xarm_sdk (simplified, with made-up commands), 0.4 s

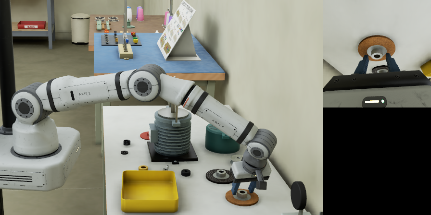R 736 -82 752, -14 45 -88, -95 -30 -1, 46. Base. Camera 558 -1609 1531, -5 95 -32, 100 6 3
arm.set_servo_cartesian([735.9, -82.0, 751.8, -179.6, 28.1, -72.2])
arm.set_gripper_position(357)
base.move(0.0, 0.0, 0.0)

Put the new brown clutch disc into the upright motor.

arm.set_servo_cartesian([735.8, -81.7, 745.1, -179.7, 28.2, -72.2])
arm.set_gripper_position(156)
base.move(-0.1, 0.0, 0.0)
